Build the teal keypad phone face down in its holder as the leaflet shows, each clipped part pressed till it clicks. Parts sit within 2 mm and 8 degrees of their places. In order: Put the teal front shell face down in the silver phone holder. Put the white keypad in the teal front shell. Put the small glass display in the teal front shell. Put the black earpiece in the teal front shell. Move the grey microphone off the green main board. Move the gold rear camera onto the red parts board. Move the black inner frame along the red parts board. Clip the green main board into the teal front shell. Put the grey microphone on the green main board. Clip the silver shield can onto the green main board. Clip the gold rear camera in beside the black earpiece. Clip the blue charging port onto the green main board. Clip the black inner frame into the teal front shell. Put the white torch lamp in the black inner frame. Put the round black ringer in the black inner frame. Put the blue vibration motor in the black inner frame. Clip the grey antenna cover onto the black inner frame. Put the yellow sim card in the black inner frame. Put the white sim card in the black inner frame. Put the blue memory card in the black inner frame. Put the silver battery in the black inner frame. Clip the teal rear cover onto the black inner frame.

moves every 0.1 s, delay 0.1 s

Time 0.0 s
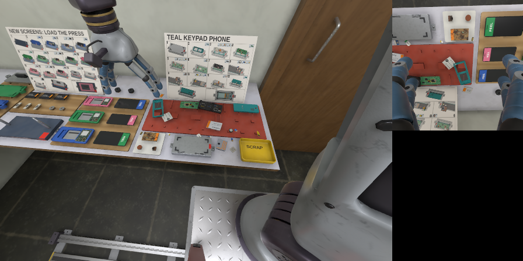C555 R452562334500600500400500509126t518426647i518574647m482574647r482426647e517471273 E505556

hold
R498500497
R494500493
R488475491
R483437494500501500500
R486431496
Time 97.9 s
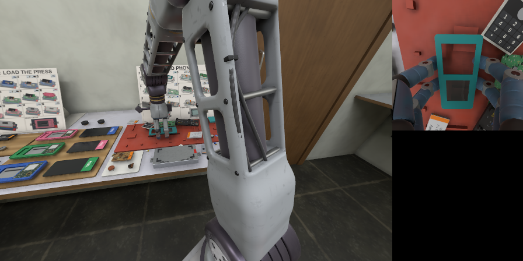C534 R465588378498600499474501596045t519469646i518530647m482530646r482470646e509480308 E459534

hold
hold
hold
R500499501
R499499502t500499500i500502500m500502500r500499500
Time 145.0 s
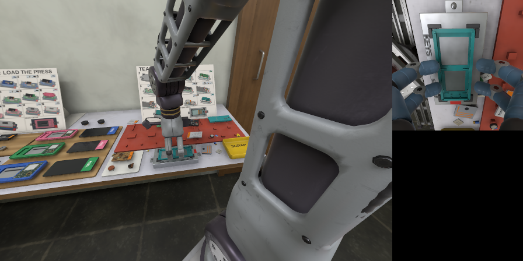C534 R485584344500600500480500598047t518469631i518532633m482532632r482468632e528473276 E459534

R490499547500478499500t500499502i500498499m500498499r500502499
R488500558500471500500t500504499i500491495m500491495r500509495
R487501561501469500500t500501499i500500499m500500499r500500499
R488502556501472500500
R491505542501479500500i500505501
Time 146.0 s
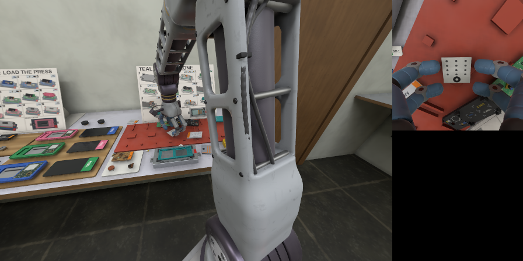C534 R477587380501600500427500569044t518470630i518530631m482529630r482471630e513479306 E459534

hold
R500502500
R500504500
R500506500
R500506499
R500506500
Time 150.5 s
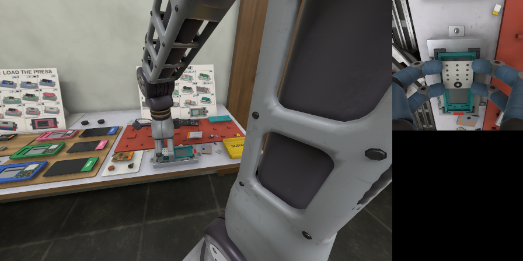C534 R477585341499600499482501598036t518474630i518526630m482526630r482474630e527473278 E459534

R500505500
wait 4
Ri500496499m500496499r500504499
Rt500501500i500499500m500499500r500501500
Rt500499500i500501500m500501500r500499500
R500500500
Rt500498500i500502500m500502500
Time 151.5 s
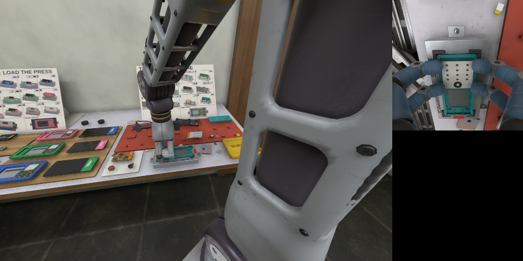C534 R478587341499600499482501598036t518474631i518526631m482526630r482474630e526473279 E459534

Rt500498500i500502500m500502500r500498500
Rt500497500i500503500m500503500r500497500
Rt500498500
hold
hold
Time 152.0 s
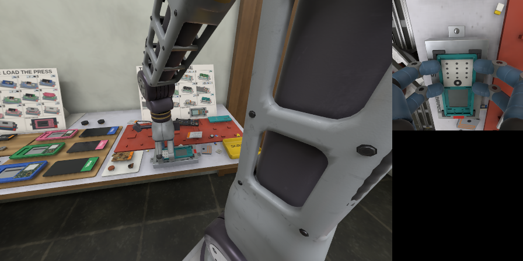C534 R478587341499600499482501598043t518470631i518529630m482529630r482471630e526473279 E459534

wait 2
R497495503500497500500t500503500i500499500m500499500r500501500
R492492509500492500500t500502500m500498500r500502500
R480493520500481501500
R469497530499471502500
R461499535499462502500
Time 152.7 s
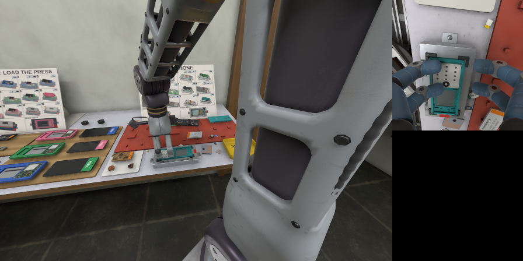C534 R472584347499600499465501594041t518472631i518529630m482528630r482472630e524473282 E459534

R458500534499458502500
R456500531499455502500
R456501529498455502500
R457500526498455502500
R458501525497455502500
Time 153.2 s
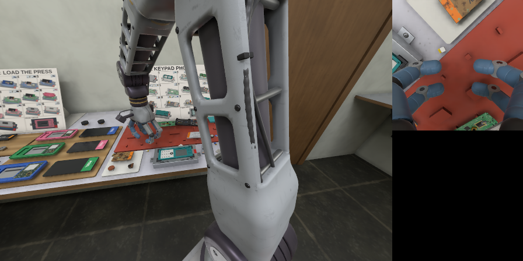C534 R451584362498600494411501545041t518472631i518528630m482528630r482472630e508478300 E459534

R459500525497455501500
R460501526497455501500
R461500528498455501500
R463501531498455500500
R465501534498455499500
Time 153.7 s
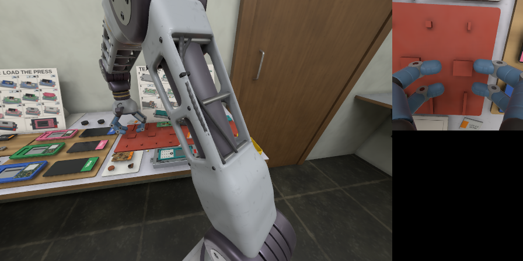C534 R430584375504599489405500468041t518472631i518528630m482528630r482472630e491489316 E459534

R469501538498455499500
R475500544498455499500
R481501549498455499500
R489504552499458498500
R496508549500462498500
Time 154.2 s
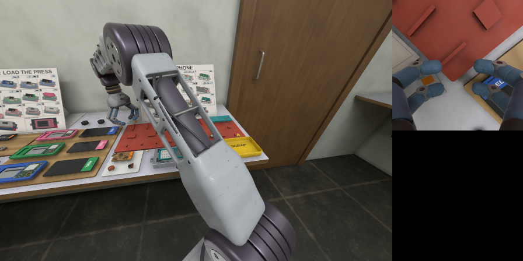C534 R417584397513599492456499410040t518472631i518528630m482528630r482472630e474508332 E459534

R500512537500473499500
R501513521500483499500
R501509509
hold
hold
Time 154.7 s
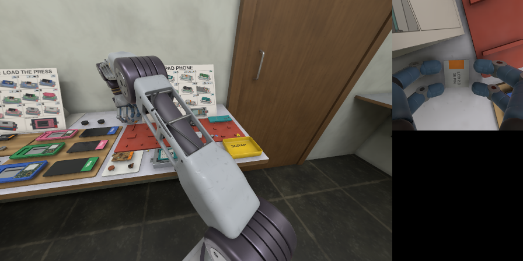C534 R417589410517598497489499401040t518472631i518528630m482528630r482472630e469522342 E459534

R500500500
hold
R500502500
R501504500
R501505500
R501506500
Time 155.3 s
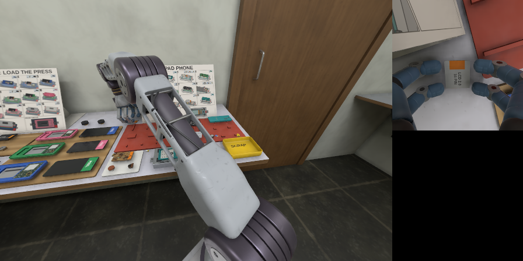C534 R417590410517598497489499401040t518472631i518528630m482528630r482472630e469522342 E459534

R500506500
R500505500
R500503500
hold
hold
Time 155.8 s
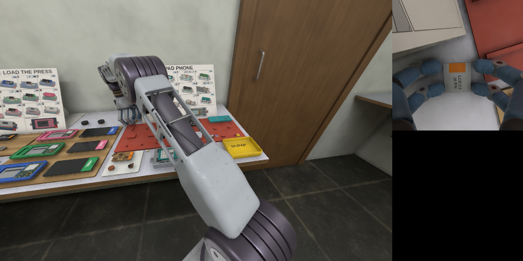C534 R418592410517598497488499401040t518472631i518528630m482528630r482472630e469522342 E459534

R500500500500499500500t500502500i500498500m500498500r500502500
Rt500504500i500495500m500496500r500505500
Rt500504500m500496500
Rt500499500i500499500m500499500r500501500
Rt500502499i500496499m500495499r500504499
Ri500496498m500495498r500504498
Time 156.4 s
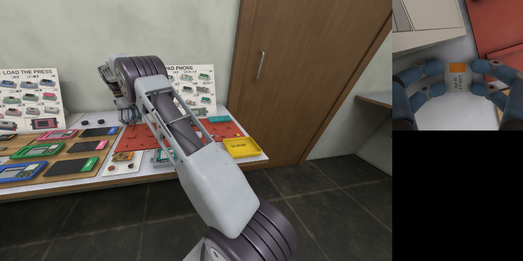C534 R418592410517598497489499401034t518475631i518524630m482525630r482476630e469522342 E459534

Rt500503499i500495498m500494498r500506498
Rt500502499i500496499m500493498
Rt500502499i500497499m500492497r500507497
Rt500502499i500497499m500491497r500508497
Rt500499501i500504502m500498500r500502500
Rt500498502
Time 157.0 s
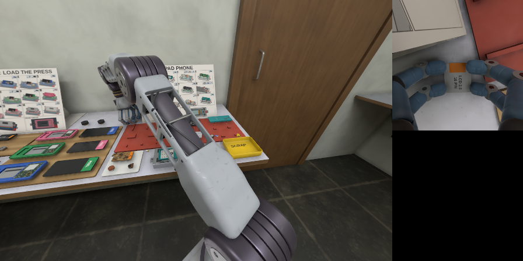C534 R418592410517598497489499401023t518479629i518518628m482525630r482476630e469522342 E459534

hold
Rm500497500r500502500
R500499500r500503500
R500497500
R500494500m500496500
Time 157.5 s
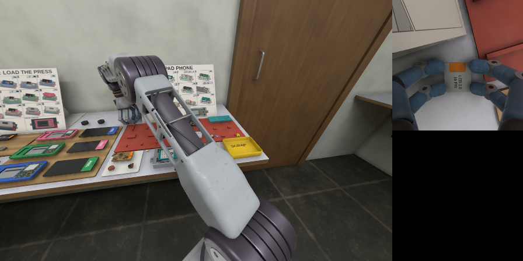C534 R418592410517598497489499401030t518477631i518522630m482524631r482476631e469522342 E459534

R500491500m500496499
R500492500r500504499
Rm500496498
hold
Rm500495498
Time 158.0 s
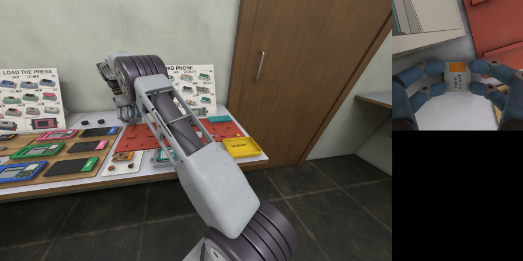C534 R418589410517598497489499401030t518477631i518523630m482524632r482475632e469521342 E459534

Rr500505498
R500498500m500495498
R500492499r500506498
R499487494500504500500m500495497
R496485479500514500500r500506497
R496488464500524500500m500494497
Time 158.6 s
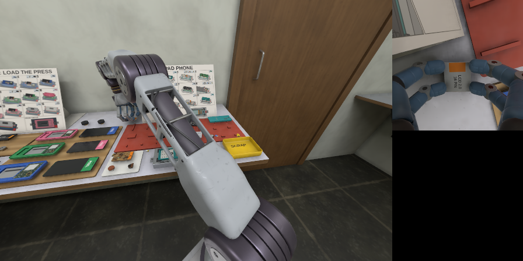C534 R418586409517598497488499401030t518477631i518523630m482524631r482475632e469520341 E459534

R503490452500533500500r500507497
R514495450500539500500r500507497
R528497457500542501500m500493497
R537499466500543501500
R544499474499543500500r500508496
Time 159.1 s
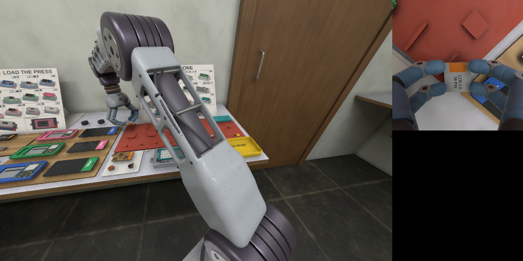C534 R422583388513599489436500423030t518477631i518523630m482524631r482476631e478503328 E459534

R545500479499542500500
R546500482500542500500m500492497
R545499481500542500500r500508496
R544499480500542500500
R543499478499542500500m500491496
